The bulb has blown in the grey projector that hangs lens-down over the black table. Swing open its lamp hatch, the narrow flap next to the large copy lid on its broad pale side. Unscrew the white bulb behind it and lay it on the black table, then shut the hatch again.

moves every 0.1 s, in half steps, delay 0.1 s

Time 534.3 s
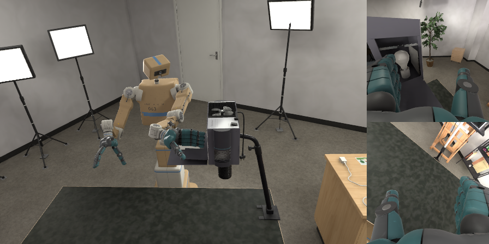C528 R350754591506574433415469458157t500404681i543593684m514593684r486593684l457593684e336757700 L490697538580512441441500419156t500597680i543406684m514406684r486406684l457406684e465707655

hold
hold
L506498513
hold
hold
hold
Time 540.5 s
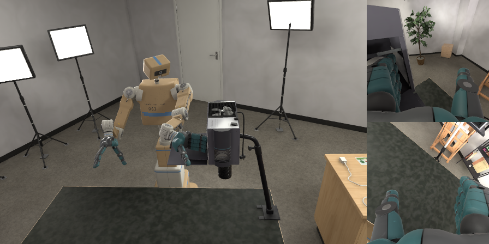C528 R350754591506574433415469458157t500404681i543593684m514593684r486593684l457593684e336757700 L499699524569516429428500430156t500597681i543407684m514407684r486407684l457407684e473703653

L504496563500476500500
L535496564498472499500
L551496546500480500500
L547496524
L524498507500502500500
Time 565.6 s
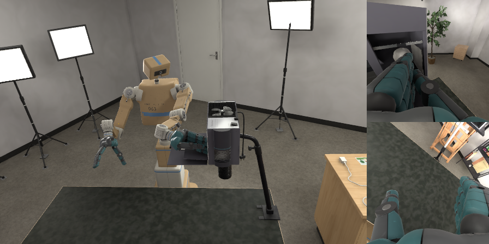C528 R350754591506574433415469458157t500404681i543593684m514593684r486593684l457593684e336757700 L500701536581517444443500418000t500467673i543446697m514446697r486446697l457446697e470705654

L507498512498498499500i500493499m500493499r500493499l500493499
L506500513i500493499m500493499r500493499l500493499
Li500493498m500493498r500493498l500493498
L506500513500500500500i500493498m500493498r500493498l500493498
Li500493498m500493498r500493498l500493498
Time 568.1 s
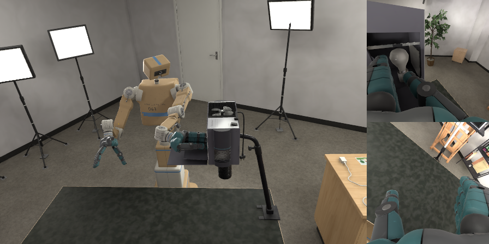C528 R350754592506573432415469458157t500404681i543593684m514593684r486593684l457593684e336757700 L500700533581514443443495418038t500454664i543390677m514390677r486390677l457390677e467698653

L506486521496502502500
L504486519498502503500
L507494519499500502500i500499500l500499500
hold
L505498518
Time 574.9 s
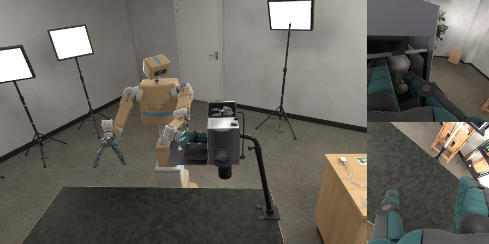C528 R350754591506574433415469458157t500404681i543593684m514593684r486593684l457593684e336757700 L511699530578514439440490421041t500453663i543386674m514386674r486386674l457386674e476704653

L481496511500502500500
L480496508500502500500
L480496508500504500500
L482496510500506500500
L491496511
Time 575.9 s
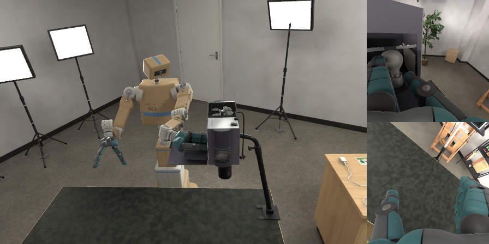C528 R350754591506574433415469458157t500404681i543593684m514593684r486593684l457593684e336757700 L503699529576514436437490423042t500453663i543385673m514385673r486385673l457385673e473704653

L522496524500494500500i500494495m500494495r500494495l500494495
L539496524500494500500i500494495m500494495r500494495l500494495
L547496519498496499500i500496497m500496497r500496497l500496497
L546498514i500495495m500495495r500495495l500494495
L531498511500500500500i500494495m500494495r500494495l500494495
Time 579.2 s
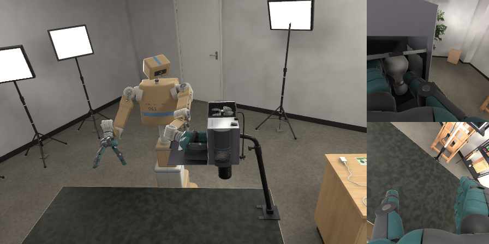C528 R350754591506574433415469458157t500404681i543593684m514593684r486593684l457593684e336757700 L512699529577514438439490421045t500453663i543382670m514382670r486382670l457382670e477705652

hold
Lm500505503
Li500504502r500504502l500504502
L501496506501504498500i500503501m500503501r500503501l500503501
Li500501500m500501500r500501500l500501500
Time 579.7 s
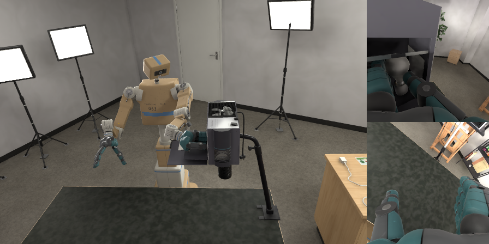C528 R350754591506574433415469458157t500404681i543593684m514593684r486593684l457593684e336757700 L512699530578514438440488421041t500453663i543386673m514386673r486386673l457386673e477703652

hold
L498496506i500500499m500500499r500499500l500499500
L492496509i500499500m500500501
L485496512i500500501
L481496514501502498500m500502502
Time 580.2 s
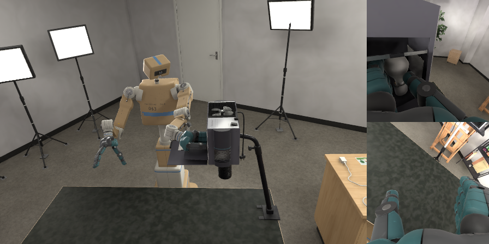C528 R350754591506574433415469458157t500404681i543593684m514593684r486593684l457593684e336757700 L512699529577514438439489422043t500453663i543384671m514384671r486384671l457384671e477703652

L482496512i500504503m500504503r500503502l500503502
L482494512i500505503m500505503r500505503l500505503
L482494512500504500500i500503502m500504502r500503502l500503502
L482494510i500501500m500502500r500501500l500501500
L484496506500506500500m500500499
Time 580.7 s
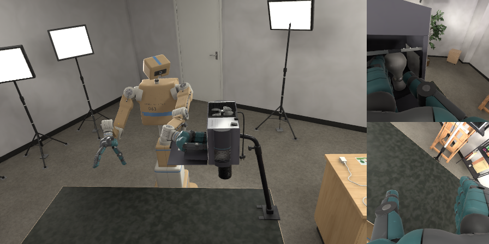C528 R350754591506574432415469458157t500404681i543593684m514593684r486593684l457593684e336757700 L507699530577514438439489422042t500453663i543386673m514386673r486386673l457386673e474703653

L490496508i500499498m500499498r500499498l500499498
Li500499499m500499499r500499499l500499499
Li500499499r500499499l500499499
Li500500501m500500501r500500501l500500501
Li500505504m500505504r500504504l500504504
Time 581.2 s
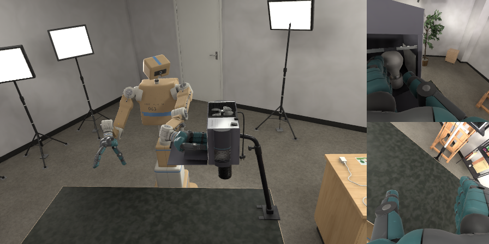C528 R350754591506574433415469458157t500404681i543593684m514593684r486593684l457593684e336757700 L504699529576514436437489423043t500453663i543384671m514384671r486384671l457384671e473703653

Li500506505m500506505r500506505l500506505
Li500506505m500506505r500506505l500506505
L507498512i500504503m500504503r500504503l500504503
L508498510i500502501m500502501r500502501l500502501
Li500494495m500494495r500494495l500494495
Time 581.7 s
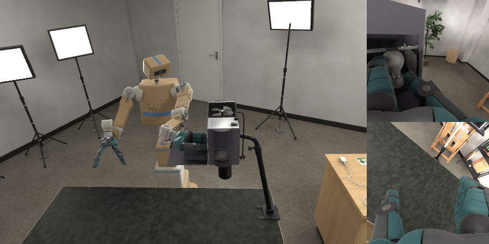C528 R349754591506574433415469458157t500404681i543593684m514593684r486593684l457593684e336757700 L504699530576514437438489423040t500453663i543388675m514388675r486388675l457388675e473703653

Li500494495m500494495r500494495l500494495
Li500494495m500494495r500494495l500494495
L506496513500502500500i500498498m500498498r500498498l500498498
L502494518500500500500i500501501m500501501r500501501l500501501
L501496524500496500500i500503502m500503502r500503502l500503502
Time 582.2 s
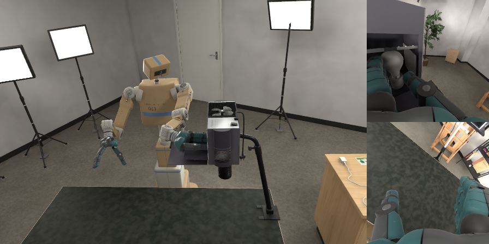C528 R350754591506574433415469458157t500404681i543593684m514593684r486593684l457593684e336757700 L504699529576514436437490423045t500453663i543382670m514382670r486382670l457382670e473704653

L507496526500494500500
L527496525500492500500
L542498520
L548498515
L540496512i500499500m500499500r500499500l500499500
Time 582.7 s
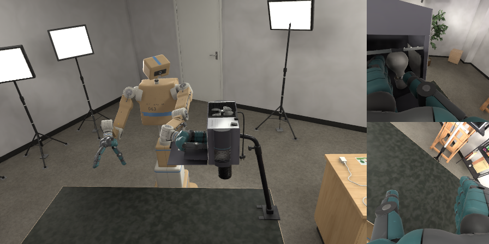C528 R349755591506574433415469458157t500404681i543593684m514593684r486593684l457593684e336757700 L508699531579514440441490420042t500453663i543386672m514386672r486386672l457386672e475705653

L522492510497504501500i500500501m500500501r500500501l500500501
L502492511i500501501m500501501r500501501l500501501
L491498511500504500500i500500501m500501500r500501500l500501500
L480496508i500500499m500500499r500500499l500500499
L479498510500502500500i500499499m500499499r500499499l500499499
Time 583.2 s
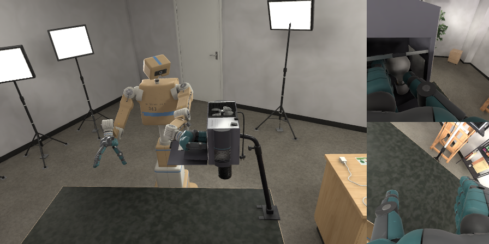C528 R350754592506573432415469458157t500404681i543593684m514593684r486593684l457593684e336757700 L512699531578514439439490421041t500453663i543386673m514386673r486386673l457386673e477705653

L482494512i500499498m500499498r500498498l500498498
L493496514r500499499l500499499
Lr500500499l500500499
Li500501500m500501500r500501500l500501500
Li500501501m500501501r500501501l500501501
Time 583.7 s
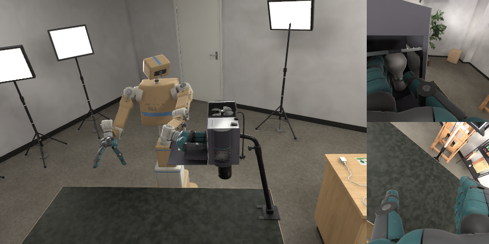C528 R350754591506574433415469458157t500404681i543593684m514593684r486593684l457593684e336757700 L508699530577514438439490422043t500453663i543384671m514384671r486384671l457384671e475704653

L504496512500502500500
L502496508497504501500i500504504m500504504r500504504l500504504
L497496508i500506505m500506505r500506505l500506505
L490496508500504500500
L489498505
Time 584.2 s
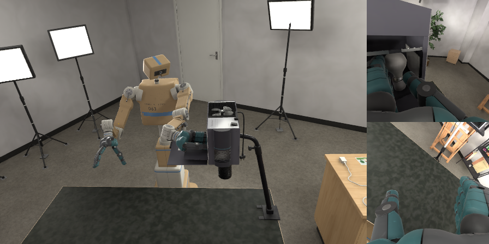C528 R350754591506573432415469458157t500404681i543593684m514593684r486593684l457593684e336757700 L507699530577514437438489422041t500453663i543386673m514386673r486386673l457386673e475704653

L497498505i500502501m500503502r500502501l500502501
Li500499499m500499499r500499499l500499499
Li500494495m500494495r500494495l500494495
Li500495496m500495496r500495496l500495496
Li500497498m500497498r500497498l500497498
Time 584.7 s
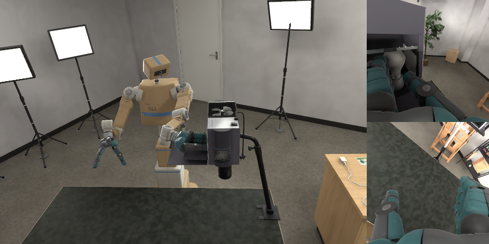C528 R350754591506574433415469458157t500404681i543593684m514593684r486593684l457593684e336757700 L505699529576514436437490423041t500453663i543386673m514386673r486386673l457386673e474704653

hold
L502496516
hold
L501496513
hold
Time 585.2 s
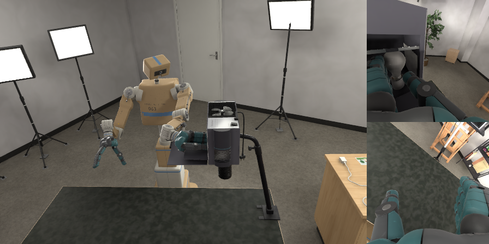C528 R350754591506574433415469458157t500404681i543593684m514593684r486593684l457593684e336757700 L505699529576514436437490423043t500453663i543384672m514384672r486384672l457384672e474705653

Li500501500m500501500r500501500l500501500
hold
hold
L503496517
L504496519500496500500i500501501m500501501r500501501l500501501
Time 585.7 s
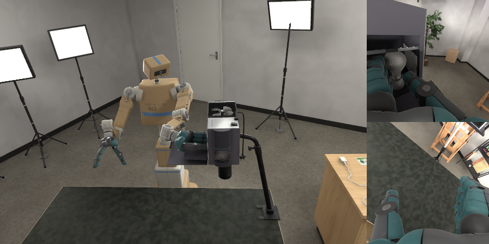C528 R350754591506574433415469458157t500404681i543593684m514593684r486593684l457593684e336757700 L505699529576514436437489423042t500453663i543385672m514385672r486385672l457385672e474705653

L507498522500494500500
L512494522
L524502521499496502500i500499500m500499500r500499500l500499500
L535500516
L527498513i500498499m500498499r500498499l500498499
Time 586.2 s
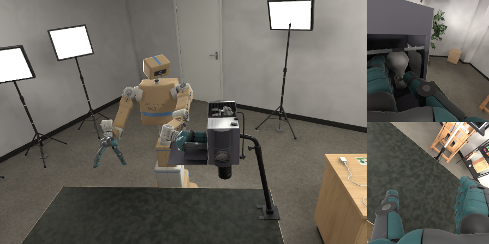C528 R350754591506574433415469458157t500404681i543593684m514593684r486593684l457593684e336757700 L508699531578514439440489421042t500453663i543386673m514386673r486386673l457386673e475706653

L514498514
hold
hold
Lt500506505
hold
Lt500506505
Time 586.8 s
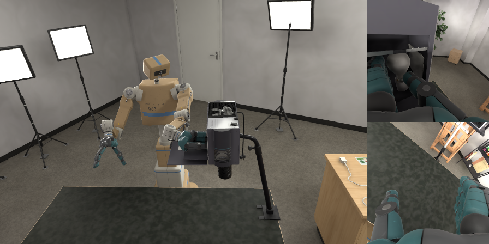C528 R350754591506574433415469458157t500404681i543593684m514593684r486593684l457593684e336757700 L510700531578514439440489421043t500454664i543385673m514385673r486385673l457385673e477707653

Lt500506504
Lt500505504
Lt500506504
Lt500506505
Lt500506504
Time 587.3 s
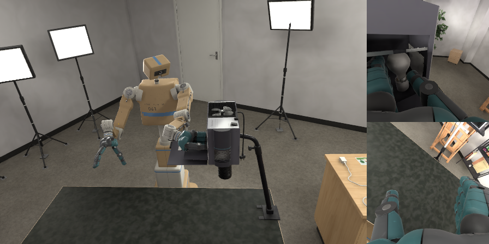C528 R350754591506574433415469458157t500404681i543593684m514593684r486593684l457593684e336757700 L510700531578514439440489421050t500461669i543385673m514385673r486385673l457385673e477707653

Lt500506504
Lt500506504
Lt500507504
Lt500507504
L505496515t500503502
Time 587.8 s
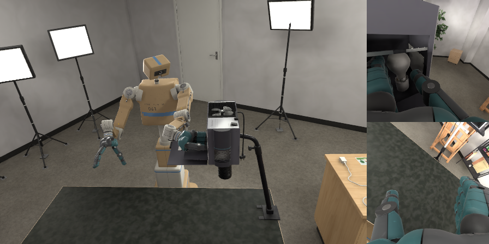C528 R350754591506574433415469458157t500404681i543593684m514593684r486593684l457593684e336757700 L510700531578514439440489421058t500469675i543385673m514385673r486385673l457385673e477707653

L512496515t500503502
L517498514t500503502
L524500514t500503502
L530500513t500503502
L536500514t500503502
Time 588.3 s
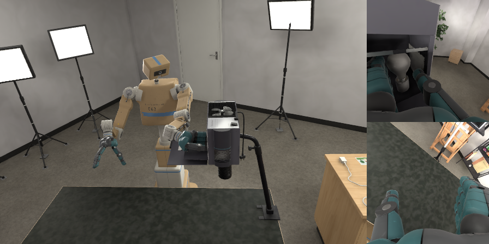C528 R349755591506574433415469458157t500404681i543593684m514593684r486593684l457593684e336757700 L511700531578514440440490420063t500474678i543385673m514385673r486385673l457385673e477707653

L538500515t500503502
L528500516
hold
Lt500503502
L506498516500502500500r500499499
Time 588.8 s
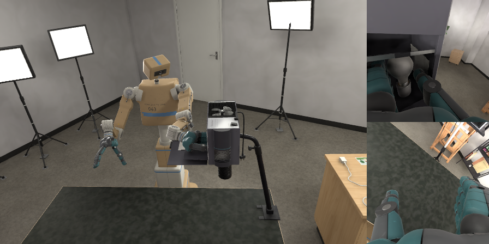C528 R350754591506574433415469458157t500404681i543593684m514593684r486593684l457593684e336757700 L516701531579514440441489420064t500475678i543386673m514386673r486386673l457386673e480708653

Li500499500m500499500l500499500
hold
L509498515
L517500514t500503501
L526502512t500503501
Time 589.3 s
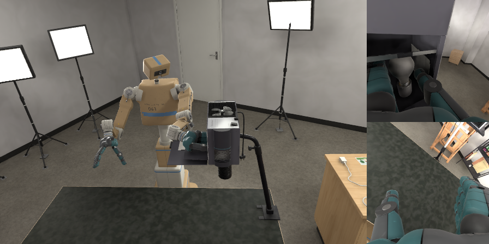C528 R350754591506574432415469458157t500404681i543593684m514593684r486593684l457593684e336757700 L517701531578514440441489420066t500477679i543385673m514385673r486385673l457385673e481709653

L529502510
L528500509t500503501
L518498509
L511500509502500501500t500503501
Lt500503501
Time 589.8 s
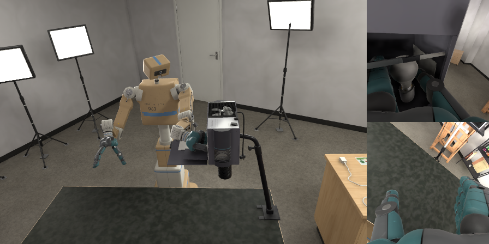C528 R349754591506574432415469458157t500404681i543593684m514593684r486593684l457593684e336757700 L521701531578514439440489421066t500477679i543385673m514385673r486385673l457385673e484710653

Lt500503501
Lt500503501r500499499
Lt500502502
hold
Lt500502502
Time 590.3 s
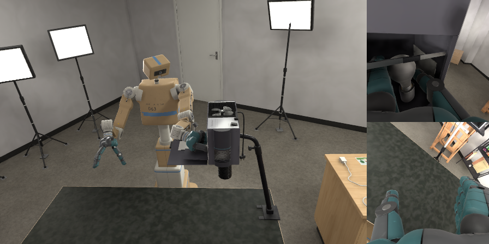C528 R349754591506574433415469458157t500404681i543593684m514593684r486593684l457593684e336757700 L521701532578514439440489421063t500474677i543385673m514385673r486385673l457385673e484710653

L506496509t500503501
Lt500503501
L501494510t500501500
Lt500501501
R499498502
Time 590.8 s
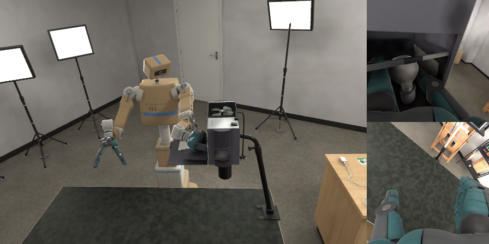C528 R350754591506574432415469458157t500404681i543593684m514593684r486593684l457593684e336757700 L523702531578515439440489421064t500475677i543385673m514385673r486385673l457385673e484710653

hold
hold
hold
hold
hold
hold
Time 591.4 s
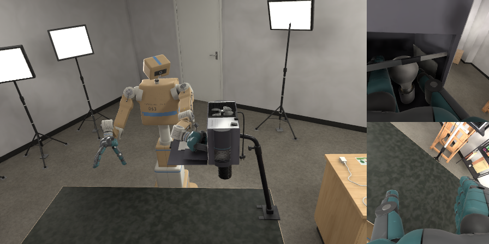C528 R350754591506574433415469458157t500404681i543593684m514593684r486593684l457593684e336757700 L522702531578515439440489421065t500476679i543385673m514385673r486385673l457385673e484710653

hold
hold
L501496510
L500496507
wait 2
L499496509
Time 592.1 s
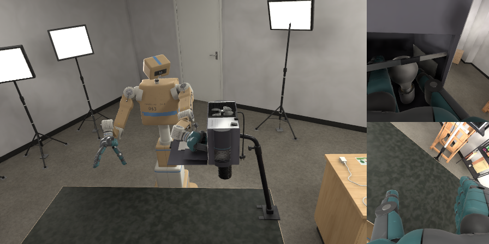C528 R350754591506574433415469458157t500404681i543593684m514593684r486593684l457593684e336757700 L522702531578515439440489421065t500475678i543385673m514385673r486385673l457385673e483709653

L496496509
hold
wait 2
Li500501500m500501500r500501500l500501500
Li500501501m500501501r500501501l500501501
L499496509i500503502m500503502r500503502l500503502
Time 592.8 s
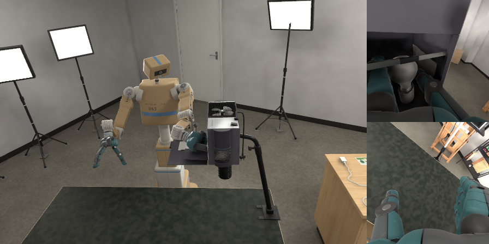C528 R350754591506574433415469458157t500404681i543593684m514593684r486593684l457593684e336757700 L522702531578515439440489421064t500475678i543386673m514386673r486386673l457386673e483709653

Li500505503m500505503r500505503l500505503
Li500502501m500502501r500502501l500502501
Li500502501m500502501r500502501l500502501
Li500503502m500503502r500503502l500503502
Li500504502m500504502r500504502l500504502
hold
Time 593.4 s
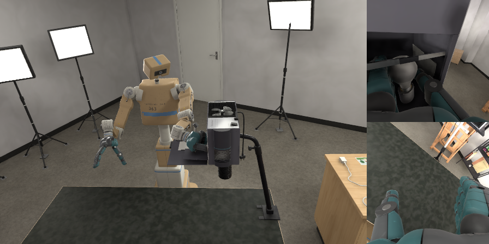C528 R350754591506574433415469458157t500404681i543593684m514593684r486593684l457593684e336757700 L522702531578515439440489421059t500475678i543390676m514390676r486390676l457390676e483708653

Li500502501m500502501r500502501l500502501
Li500503502m500503502r500503502l500503502
Li500504502m500504502r500504502l500504502
Li500503501m500503501r500503501l500503501
Li500500499m500500499r500500499l500500499
Li500500499m500500499r500500499l500500499
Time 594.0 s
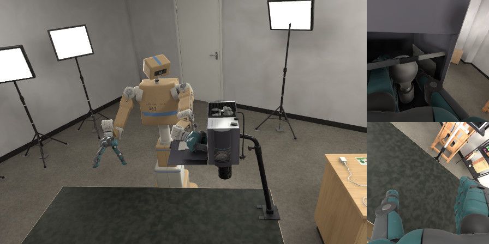C528 R350754591506574433415469458157t500404681i543593684m514593684r486593684l457593684e336757700 L522702531578515439440489421053t500475678i543396679m514396679r486396679l457396679e483708653

Li500503501m500503501r500503501l500503501
Li500504502m500504502r500504502l500504502
Li500507504m500507504r500507504l500507504
Li500506503m500506503r500506503l500506503
Li500508504m500508504r500508504l500508504
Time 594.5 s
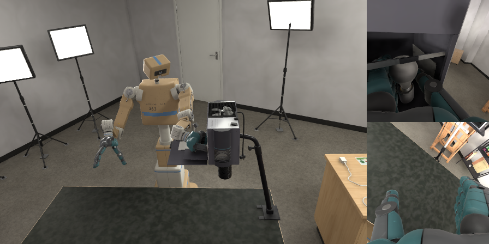C528 R350754591506574433415469458157t500404681i543593684m514593684r486593684l457593684e336757700 L522702531578515439440489421049t500475678i543400680m514400680r486400680l457400680e483708653

Li500509504m500509504r500509504l500509504
Li500509503m500509503r500509503l500509503
L500496507i500506502m500506502r500506502l500506502
Li500503501m500503501r500503501l500503501
Li500499500m500499500r500499500l500499500
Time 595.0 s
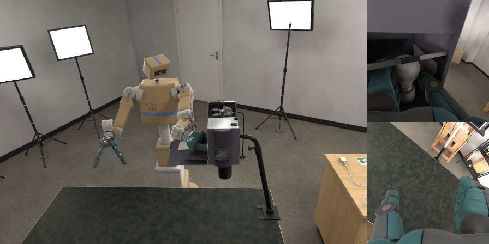C528 R350754591506574433415469458157t500404681i543593684m514593684r486593684l457593684e336757700 L522702531578515440440490420044t500477679i543407684m514407684r486407684l457407684e483708653

hold
hold
Li500497499m500497499r500497499l500497499
Li500497498m500497498r500497498l500497498
Li500497498m500497498r500497498l500497498
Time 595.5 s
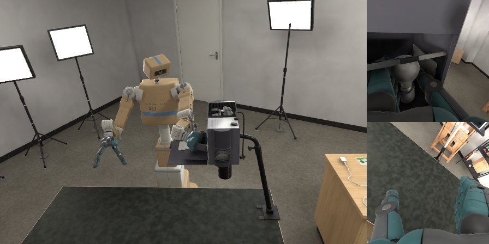C528 R350754591506574433415469458157t500404681i543593684m514593684r486593684l457593684e336757700 L522702531578515439440490420046t500476679i543404683m514404683r486404683l457404683e483708653

Lt500505502
Lt500505502i500501500m500501500r500501500l500501500
Li500504502m500504502r500504502l500504502
Li500505503m500505503r500505503l500505503
Li500503502m500503502r500503502l500503502
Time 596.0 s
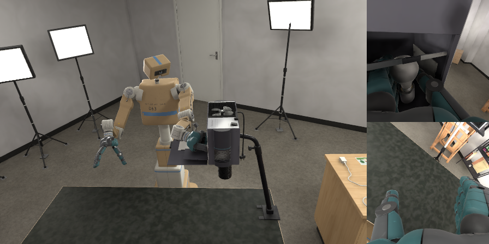C528 R350754591506573432415469458157t500404681i543593684m514593684r486593684l457593684e336757700 L522702531578515439440489421046t500475678i543403681m514403681r486403681l457403681e483709653

Lt500504502i500503502m500503502r500503502l500503502
Li500501501m500501501r500501501l500501501
hold
Li500499499m500499499r500499499l500499499
hold
